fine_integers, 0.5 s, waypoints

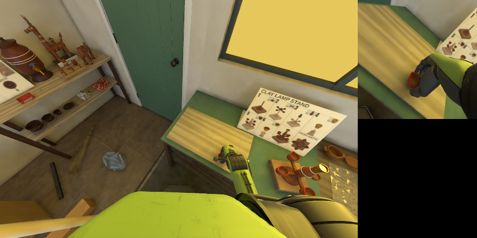R 346 -253 860, -8 3 -100, 94 -34 -9, 44, tips 15 16 125, 24 75 126, 6 76 125, -10 40 66. Base. Camera 121 2 1582, 56 2 -83, 3 -100 0
34560,-25314,85954,-25143,-17606,745,4441,1503,1613,12450,2353,7530,12554,597,7578,12495,-990,4030,6594,0,0,0

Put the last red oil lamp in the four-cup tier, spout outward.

34568,-25294,85982,-25160,-17606,754,3838,1501,1670,12458,2353,7362,12552,594,6807,12595,-991,4025,6528,0,0,7
